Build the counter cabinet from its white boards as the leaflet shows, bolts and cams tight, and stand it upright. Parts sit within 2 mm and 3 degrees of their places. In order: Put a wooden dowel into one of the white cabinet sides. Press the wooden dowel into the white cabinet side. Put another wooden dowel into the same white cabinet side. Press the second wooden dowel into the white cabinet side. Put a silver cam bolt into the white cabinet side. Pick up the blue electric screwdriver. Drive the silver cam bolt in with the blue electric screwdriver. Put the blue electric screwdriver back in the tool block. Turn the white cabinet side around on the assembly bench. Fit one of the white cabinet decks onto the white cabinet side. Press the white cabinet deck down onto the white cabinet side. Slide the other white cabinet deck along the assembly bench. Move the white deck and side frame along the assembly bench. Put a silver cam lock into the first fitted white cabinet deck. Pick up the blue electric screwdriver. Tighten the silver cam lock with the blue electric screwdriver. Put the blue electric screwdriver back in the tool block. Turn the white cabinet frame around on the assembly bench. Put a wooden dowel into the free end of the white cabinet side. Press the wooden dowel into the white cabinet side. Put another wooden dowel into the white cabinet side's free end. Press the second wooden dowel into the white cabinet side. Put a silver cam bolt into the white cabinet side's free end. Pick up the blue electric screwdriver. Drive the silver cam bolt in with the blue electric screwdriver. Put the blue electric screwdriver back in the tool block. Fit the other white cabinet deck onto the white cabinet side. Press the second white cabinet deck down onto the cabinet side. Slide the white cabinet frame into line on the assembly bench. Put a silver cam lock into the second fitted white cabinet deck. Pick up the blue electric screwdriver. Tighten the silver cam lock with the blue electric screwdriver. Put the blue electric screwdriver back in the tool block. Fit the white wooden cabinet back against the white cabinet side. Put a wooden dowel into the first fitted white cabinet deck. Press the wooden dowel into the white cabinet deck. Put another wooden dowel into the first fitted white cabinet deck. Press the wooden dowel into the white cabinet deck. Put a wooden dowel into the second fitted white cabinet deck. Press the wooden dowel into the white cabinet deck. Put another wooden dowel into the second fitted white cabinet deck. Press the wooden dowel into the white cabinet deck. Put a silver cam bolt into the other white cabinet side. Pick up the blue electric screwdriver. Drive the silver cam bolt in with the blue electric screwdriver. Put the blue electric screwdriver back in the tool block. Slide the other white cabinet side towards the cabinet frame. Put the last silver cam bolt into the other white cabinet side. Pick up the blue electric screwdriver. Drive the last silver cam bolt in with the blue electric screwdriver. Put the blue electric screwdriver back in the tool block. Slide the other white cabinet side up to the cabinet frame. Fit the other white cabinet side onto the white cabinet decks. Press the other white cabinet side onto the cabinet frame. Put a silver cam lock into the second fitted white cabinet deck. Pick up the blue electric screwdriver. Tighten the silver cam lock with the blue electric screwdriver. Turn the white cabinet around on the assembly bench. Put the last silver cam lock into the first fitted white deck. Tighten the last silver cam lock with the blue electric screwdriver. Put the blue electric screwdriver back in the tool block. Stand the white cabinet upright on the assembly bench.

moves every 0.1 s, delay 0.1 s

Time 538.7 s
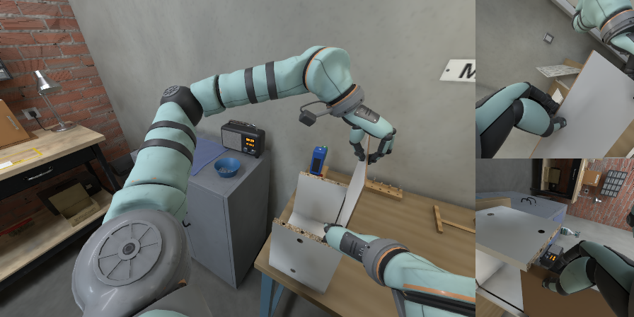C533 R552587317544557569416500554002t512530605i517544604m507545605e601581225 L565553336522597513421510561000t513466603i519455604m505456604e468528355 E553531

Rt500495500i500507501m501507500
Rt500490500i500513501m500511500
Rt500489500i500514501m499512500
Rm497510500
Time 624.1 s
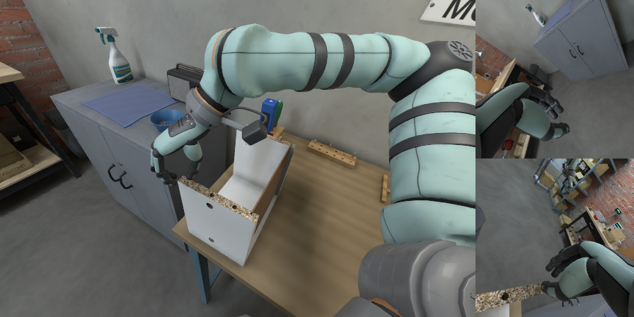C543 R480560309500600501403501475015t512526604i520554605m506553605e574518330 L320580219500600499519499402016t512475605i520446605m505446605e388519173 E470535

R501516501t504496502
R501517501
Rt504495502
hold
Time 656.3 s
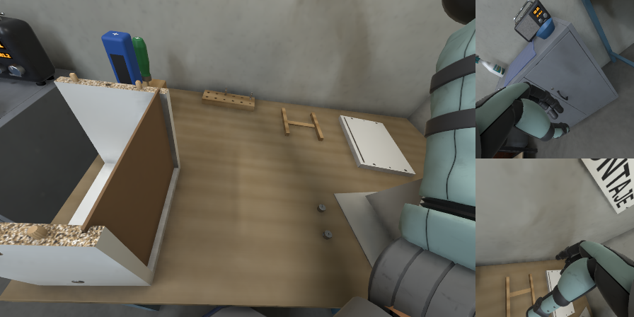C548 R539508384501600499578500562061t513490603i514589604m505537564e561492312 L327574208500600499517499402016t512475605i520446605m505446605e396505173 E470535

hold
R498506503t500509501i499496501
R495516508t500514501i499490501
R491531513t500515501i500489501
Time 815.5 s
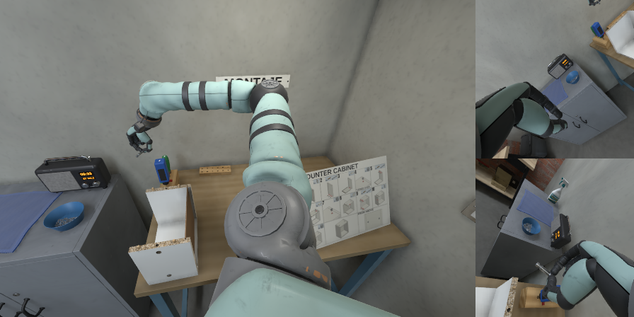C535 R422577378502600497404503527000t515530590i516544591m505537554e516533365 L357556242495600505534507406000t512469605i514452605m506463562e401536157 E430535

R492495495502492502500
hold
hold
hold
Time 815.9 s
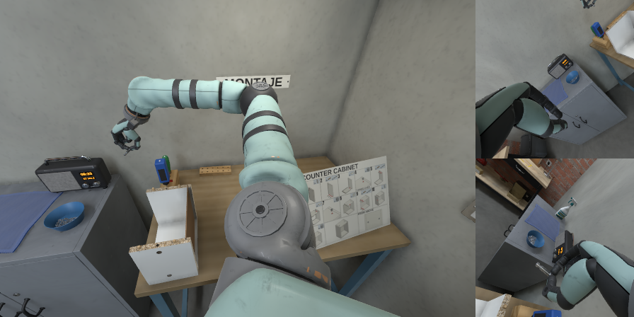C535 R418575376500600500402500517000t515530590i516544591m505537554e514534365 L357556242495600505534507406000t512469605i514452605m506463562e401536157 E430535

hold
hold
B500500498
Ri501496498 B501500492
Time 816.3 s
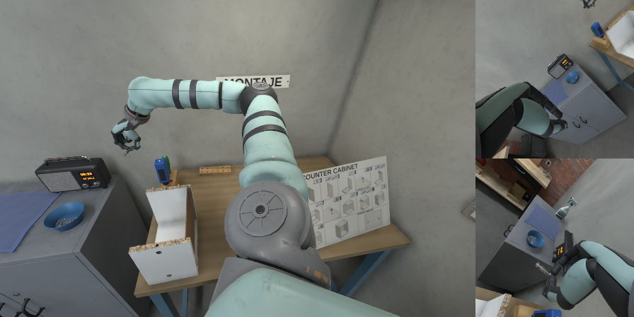C535 R418576377500600500402500518000t515530590i516544591m505537554e514534365 L357556242495600505534507406000t512469605i514452605m506463562e401536157 E430535

B502499483
B503498473
B503497464
B504497456
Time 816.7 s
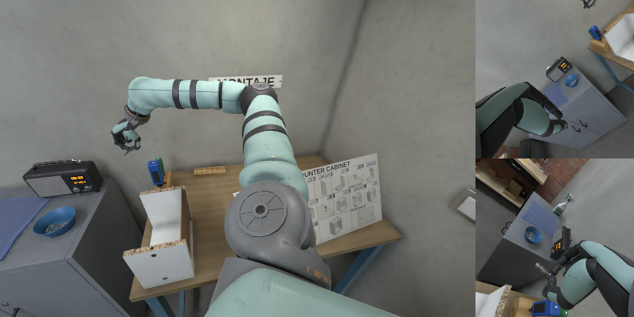C535 R418575377500600500402500518000t515530590i516544591m505537554e516534366 L357556242495600506534507406000t512469605i514452605m506463562e400536160 E430535

B505497448
B506496441
B506496436
B507495430
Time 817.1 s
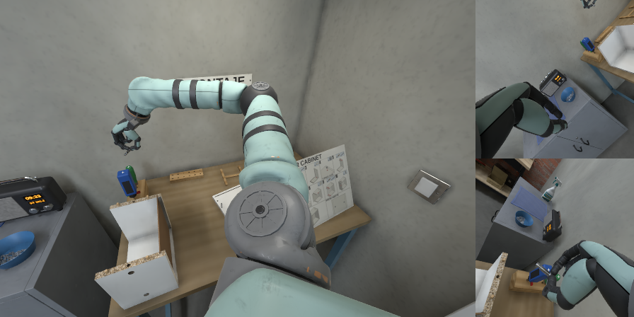C535 R418576377500600500402500518000t515530590i516544591m505537554e517534365 L357556242495600505534507406000t512469605i514452605m506463562e399536160 E430535

B507495426
B507495423
B508495420
B508494420
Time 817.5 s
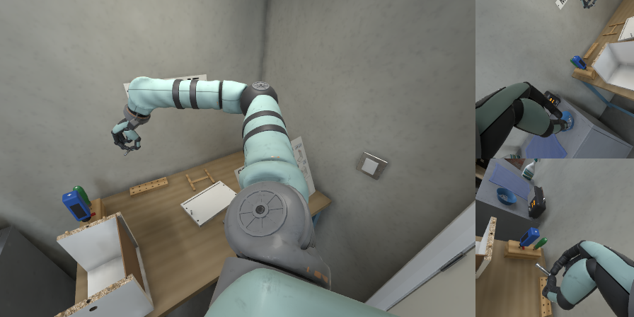C535 R418576377500600500402500518000t515530590i516544591m505537554e518534365 L357556242496600505534507406000t512469605i514452605m506463562e398536161 E430535

B508494420
B508494421
B507495422
B507495426
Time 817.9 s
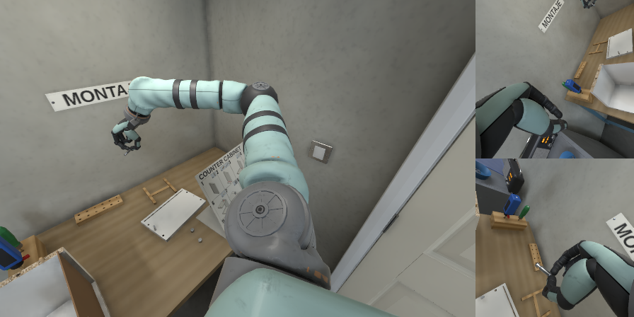C535 R418576377500600500402500518000t515530590i516544591m505537554e518534365 L357556242496600505534506406000t512469605i514452605m506463562e399536160 E430535

B507495431
B506496436
B505496442
B505497449
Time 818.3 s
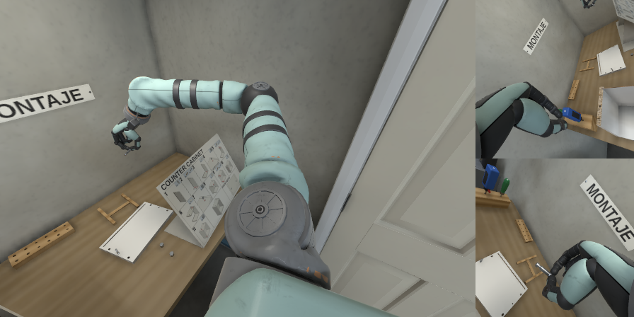C535 R418576376500600500402500518000t515530590i516544591m505537554e517534365 L357556242495600505534506406000t512469605i514452605m506463562e399536159 E430535

B504497457
B503498465
B503498474
B502499483
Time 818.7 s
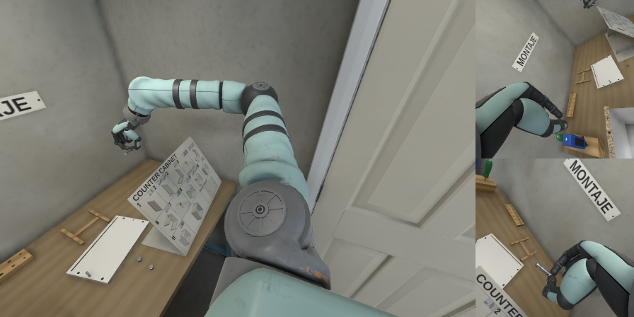C535 R418576376500600500402500518000t515530590i516544591m505537554e515534365 L357556241495600505534506406000t512469605i514452605m506463562e400536158 E430535

B501500492
hold
hold
hold
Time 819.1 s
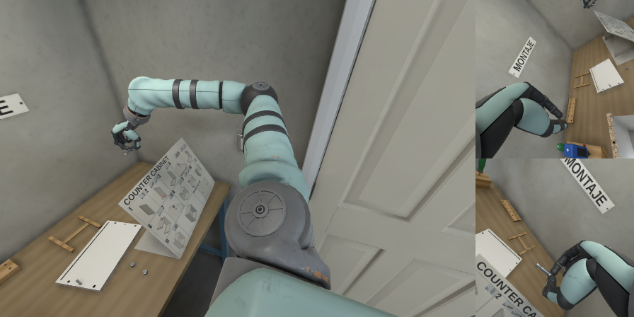C535 R418576376500600500402500518000t515530590i516544591m505537554e514534365 L357556241495600505534507406000t512469605i514452605m506463562e401536157 E430535

hold
hold
hold
E511501
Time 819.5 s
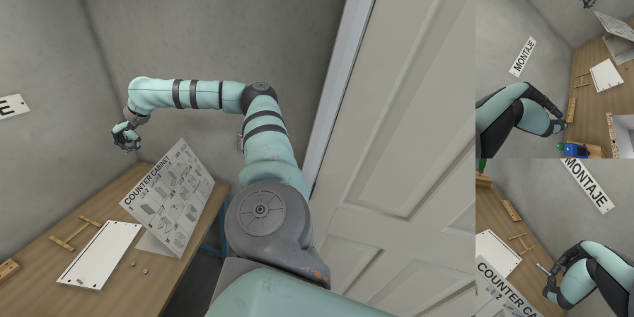C535 R418576377500600500402500518000t515530590i516544591m505537554e514534365 L357556242495600505534507406000t512469605i514452605m506463562e401536157 E430535

E535502
E568503
E600504
E626505
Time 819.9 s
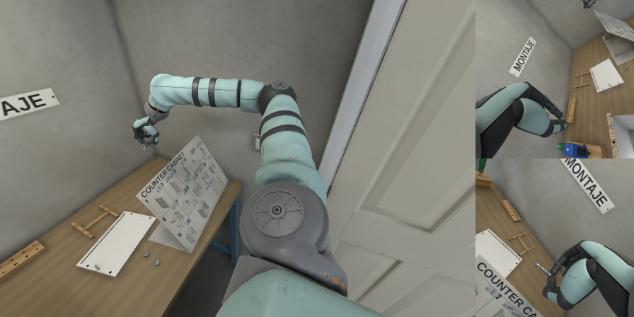C536 R444575389500600500406500535000t515530590i516544591m505537554e537534360 L361555267496600506517507402000t512469605i514452605m506463562e389536176 E440535

E642506
E647506
E640506
E622505
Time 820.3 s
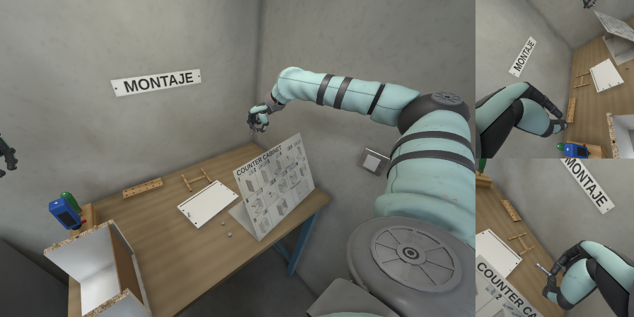C538 R543575393500600500443500582000t515530590i516544591m505537554e603533317 L405555340501600507458507410000t512469605i514452605m506463562e376536250 E475537

E593504
E558502
hold
hold
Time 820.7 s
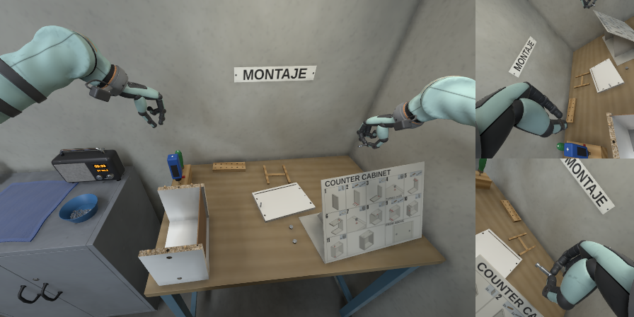C538 R601575365500600500478500598000t515530590i516544591m505537554e627533272 L453555369503600506426507433000t512469605i514452605m506463562e392535296 E497538

hold
hold
hold
hold
R489498499499501506500t501503500 L501500498498494498500t500502500i499498500
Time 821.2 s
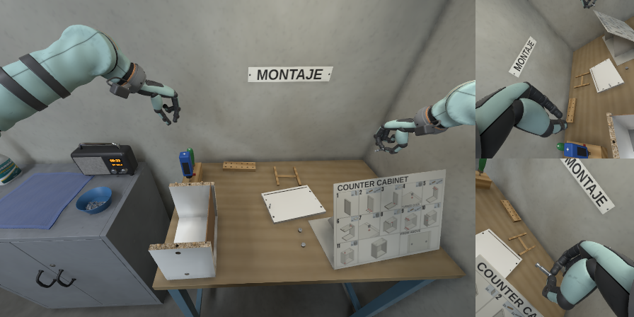C538 R604575363500600500481500598000t515530590i516544591m505537554e628533269 L456555370503600506425507434000t512469605i514452605m506463562e393535298 E499538

R478500499499502512500 L505502498497488496500t500507500i499493500
R464508500499502516500 L510510498496484495500i499494500
R454517501498502517500 L515520497494481494500
R450523501498502517500 L518526497494480493500
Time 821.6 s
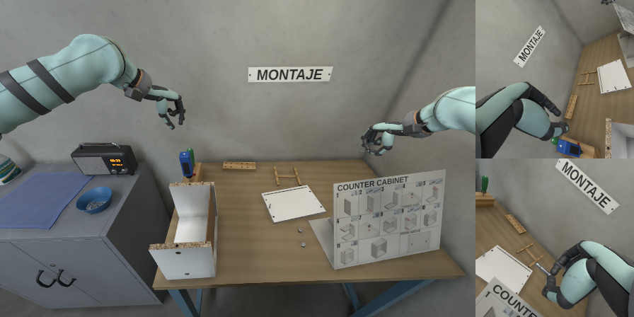C538 R589579363478598498484499599000t515530591i516544591m505537554e627536272 L461560369510600501443506418008t512475605i513446605m506463562e393535299 E499538

R450526501498502516500 L519528497495481494500
R450529500499502515500 L520529496495482494500
R451530500499502514500 L520530496495483494500
R453531500499501513500 L519530496495483494500
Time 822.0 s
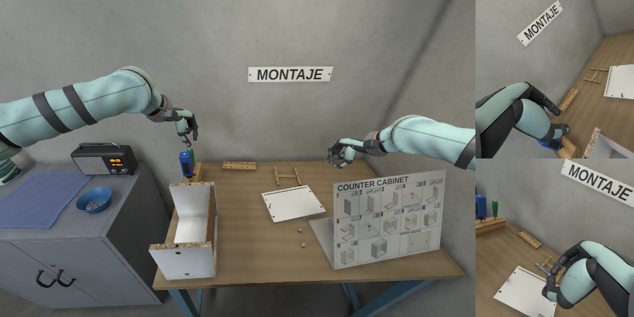C538 R566592364457590496487498599000t515530591i516544591m505537554e625543279 L470573368519598497468503405009t512476605i513446605m506463562e396538301 E499538

R454533500499501513500e490520521 L519530496495483494500
R454534500499502513500e487524522 L520532496495483495500e507506506
R455535500499502513500 L520533496495483495500e516512512
R455536500499502513500 L521533496495483495500
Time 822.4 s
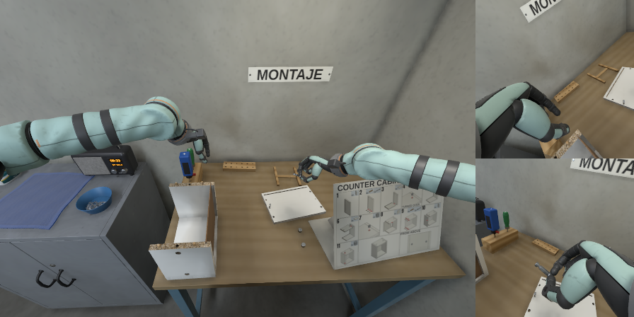C538 R546607365440580495490498599000t515530591i516544591m505537554e620554288 L479588367528596495493497400009t512476605i513446605m506463562e402542305 E499538

R456537500499502513500 L521534496495483494500
R457537500499502513500 L521535496495482494500
R458539500499502513500 L522537496495481494500
R460541500499502514500 L524539495494479494500
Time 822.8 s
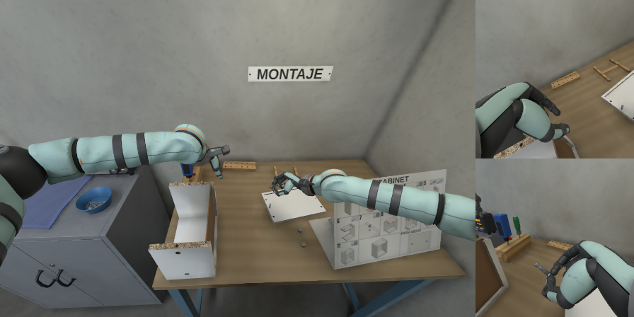C538 R526623365425566495492499600000t515530591i516544591m505537554e611573294 L489604366537593496519488403009t512476605i513446605m506463562e411551310 E499538

R462540501499503514500 L525541495494478493500
R468538501499503513500 L527544496494477492500
R475532500499502512500 L526543496494477492500
R486520501500502510500 L521535496494480494500
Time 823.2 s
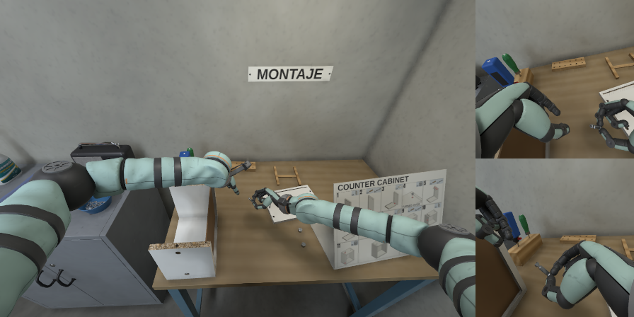C538 R511639365413549496495500600000t515530591i516544591m505537554e598586298 L501623364548588501548475416009t512476605i513446605m506463562e425563314 E499538

R496510501500502508500 L514524497496484495500
L507511498498491497500
R501499498
R500498498500500500500
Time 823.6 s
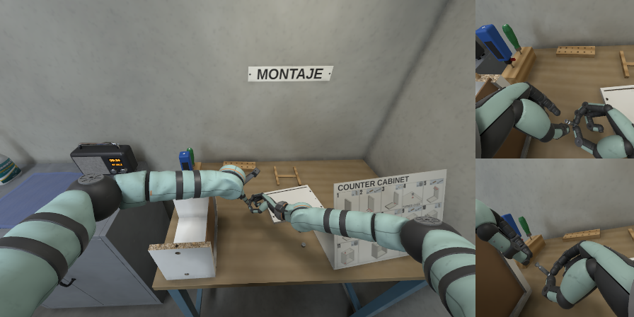C539 R510642366409542497497500600000t515530591i516544591m505537554e595586300 L505630364551586505559469426009t512476605i513446605m506463562e431568314 E499538

hold
hold
hold
hold
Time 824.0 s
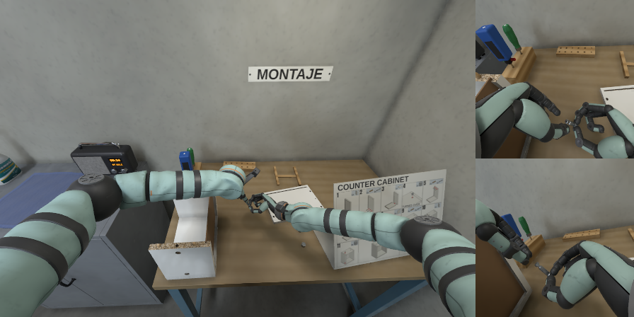C538 R511642366409542497497500600000t515530591i516544591m505537554e595585300 L505630364551586505559469425009t512476605i513446605m506463562e431568314 E499538

L499498499
L498498499
Rt501504498
hold
hold
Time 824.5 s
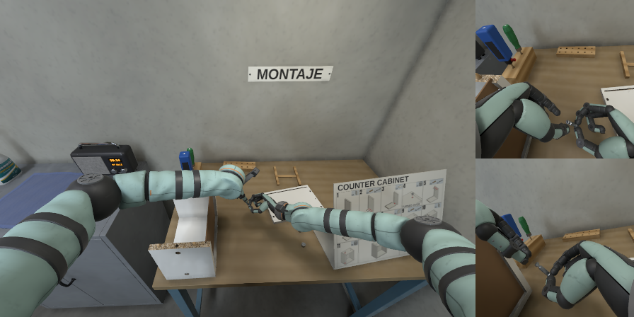C538 R510642366409542497497500600000t515530591i516544591m505537554e595585300 L505630364551586505559469425009t512476605i513446605m506463562e430568314 E499538

L503505500
L507510500499501500500
L505507499
hold
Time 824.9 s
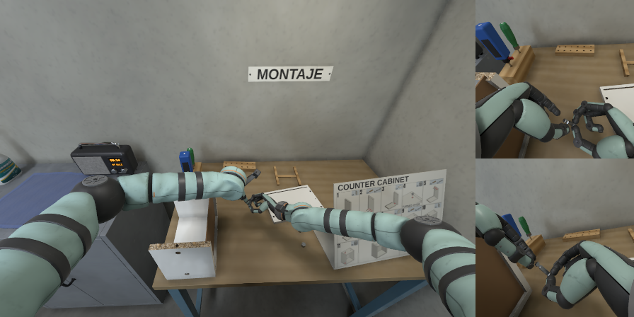C538 R511642366409542497497500600000t515530591i516544591m505537554e595585300 L507633364551586503558468425009t512476605i513446605m506463562e433570314 E499538

hold
hold
hold
L501501500499500500500
L503504500498501501500
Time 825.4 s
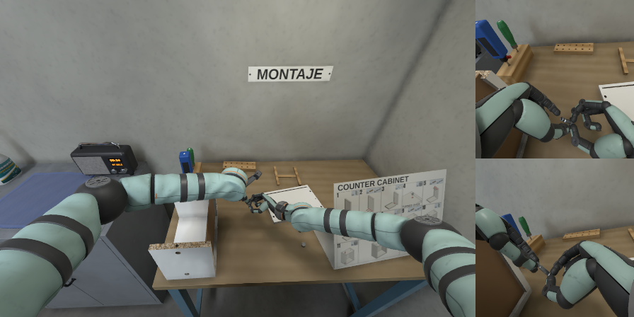C538 R511642366409542497497500600000t515530591i516544591m505537554e595585300 L507633365551586503558468425009t512476605i513446605m506463562e434570314 E499538

L504505500
L504505499
hold
hold
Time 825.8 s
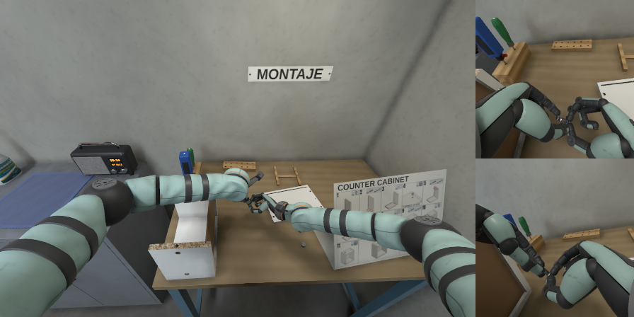C538 R510642366409542497497500600000t515530591i516544591m505537554e594585300 L509636365550586501558468425009t512476605i513446605m506463562e436572313 E499538

hold
L499499499
Lt500496500i500502500
Lt500494500i500504500
L500499499t500494500
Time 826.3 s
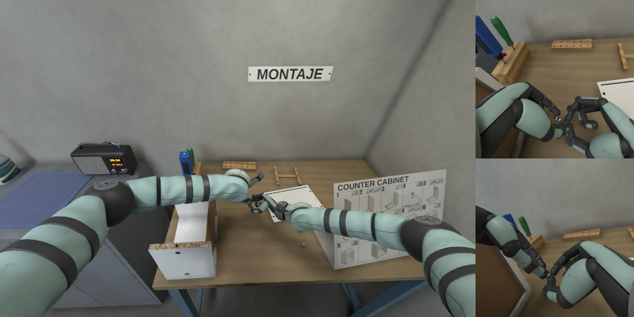C538 R511642366409542497497500600000t515530591i516544591m505537554e595585300 L509636365550586502558468425006t512474605i513447605m506463562e436572313 E499538

Li500504500
Lt500497499
Lt501495499i501505499m500500498
Lt500499500i500501500m499500500
Lt501496499i501504499m500500499
Lt500496499m500500498
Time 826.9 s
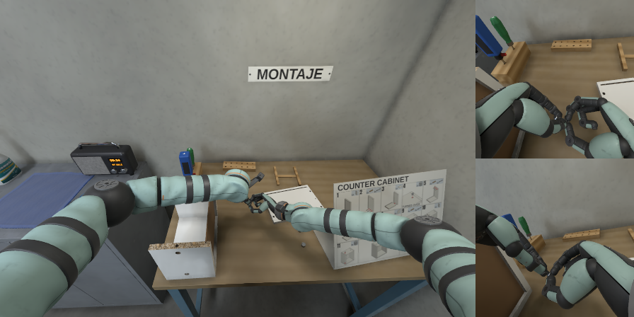C538 R510642366409542497497500600000t515530591i516544591m505537554e594585300 L509636365550586502558468425000t513469604i513452605m505463561e436572313 E499538

hold
Li500503499m500500497
hold
Lm500500498
hold
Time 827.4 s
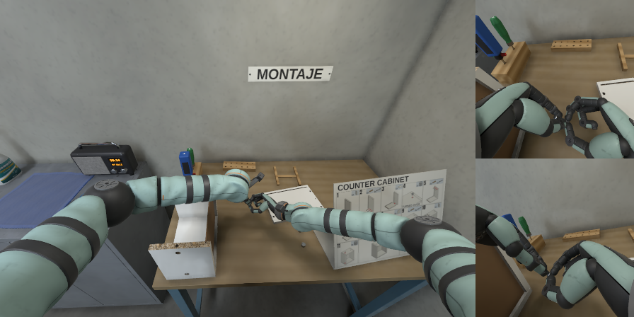C538 R510642366409542497497500600000t515530591i516544591m505537554e594585300 L509636365550586502558468425000t513468604i513452605m506463557e436572313 E499538

hold
Rt500502499i500498499 Li501504499
Rt499500500i500499500
Rt500499500i500501500 Lt501496499
Rt500498500i500502500 Li500503499
Rt501497500i500503500 Lt501497499i500502499
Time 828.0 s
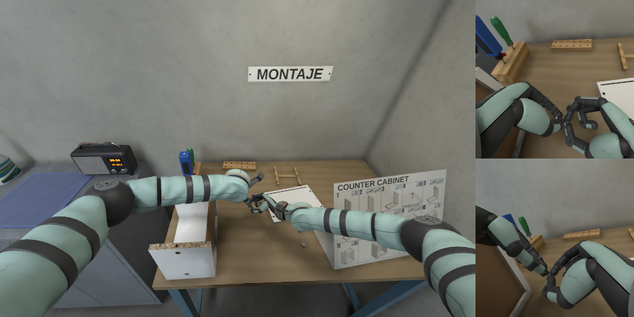C538 R510642366409542497497500600000t515529591i516544591m505537554e594585300 L509636365550586502558468425000t513468604i514453605m506463557e436572313 E499538

Rt500497500i500504500 Lt500498499
Rt500495500i499508500m500500503 Lt500499500i500501500m500500501
Rt500497500m500500505 Lt500497499i500503499
Rt500499500m500500505 Lt500496499
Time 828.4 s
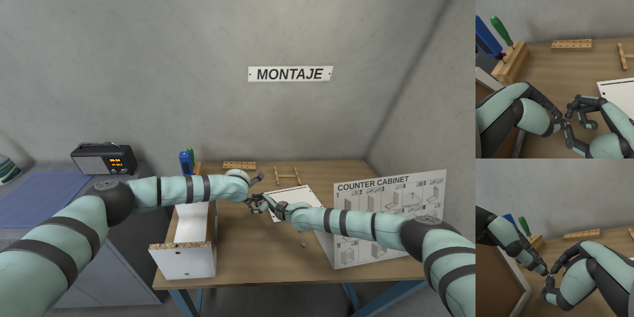C538 R510642366409542497497500600006t515525591i516550591m505537556e595585300 L509636365550586502558468425000t513468604i513452605m506463558e436572313 E499538

Ri499502500m500500505
Lt500497499
Rm500500503 Lt501496499i501504499m500500499
R501497499
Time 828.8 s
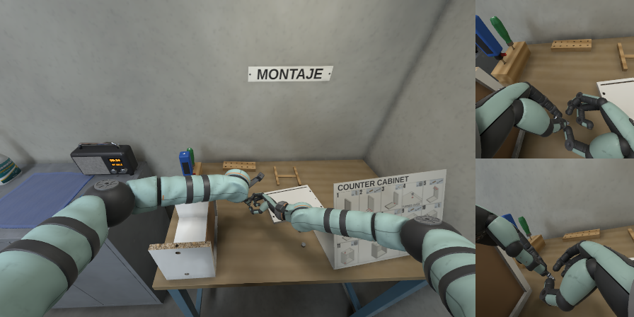C538 R510642366409542497497500600008t515525591i515554591m505537561e594585300 L509636365550586502558468425000t513468604i513452605m506463558e436572313 E499538

R505496499
R509494499
R513492499 Lt500497499i500503499
R516490498 Lt500498499i500502499
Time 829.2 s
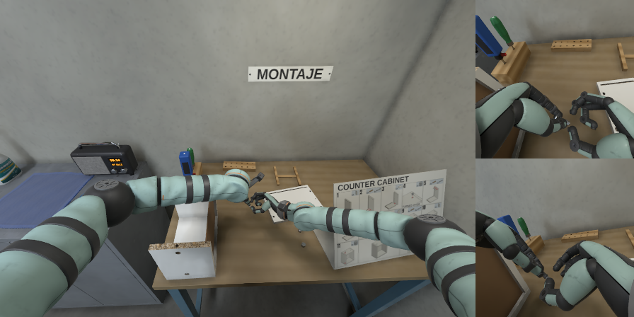C538 R514641366409542497497500600008t515525591i515554591m505537562e597582300 L509636365550586502558468425000t513467604i514452605m506463557e436572313 E499538

R519489498 Lt500499500i500501500m500500501
R515491499
R506494499 Lt500496499i500504499
Lt500496499i500504499
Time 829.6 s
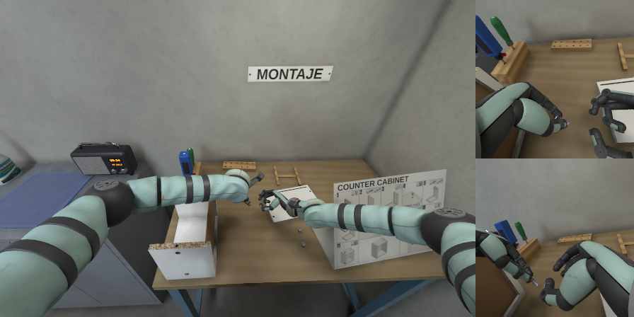C538 R521637366409542497497500600008t515525591i515554591m505537562e601578300 L509636365550586502558468425000t513468605i514452606m506463558e436572313 E499538

Lt500497499
Li500502499
R505496499 Lt500498500m500500501
R515491499 Lt500499500i500501500
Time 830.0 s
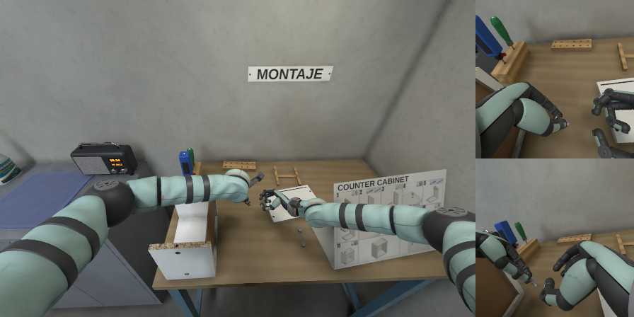C538 R521637366409542497497500600008t515525591i515554591m505537562e602577300 L509636365550586502558468425000t513468604i513452605m506463558e436572313 E499538

R517490499 Lm500500502
R509494498
hold
hold
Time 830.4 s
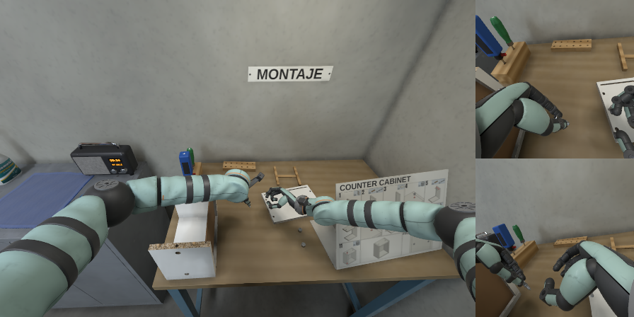C538 R526635366409542497497500600008t515525591i515554591m505537562e604573300 L509636365550586502558468425000t513468605i513452606m506463560e436572313 E499538

R498498499 Lm500500501
L499498498
R499497499 L499497498
Re501501502 Le499501502
Re503503501 Le498503503
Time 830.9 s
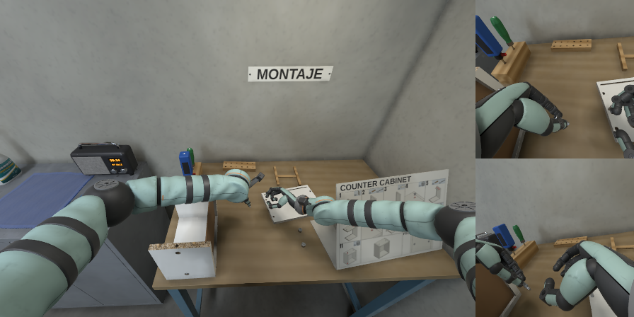C538 R526634366409542497497500600008t515525591i515554591m505537562e604573300 L509636365550586502558468425000t513468605i513452606m506463561e436572314 E499538

Re505507500 Le497507504
Re506507500 Le497507504
Re507508500 Le497508504
R498496499e507508499 Le497508505
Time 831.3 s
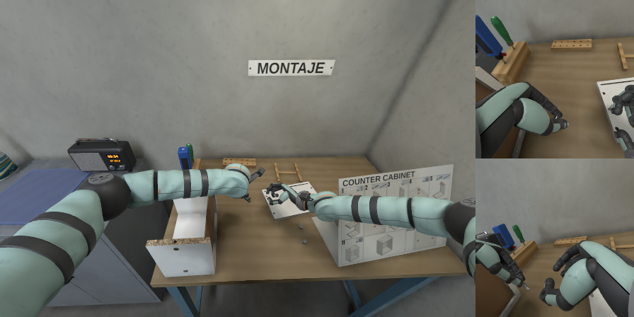C539 R527628365409542497497500600008t515525591i515554591m505537562e607570298 L509629364550586502558468425000t513468605i513452606m506463561e434568314 E499538

Re507509499 L499497499e497508505
Re507510499 Le497508505
Re507510499 Le497509505
Re507511499 Le497509505
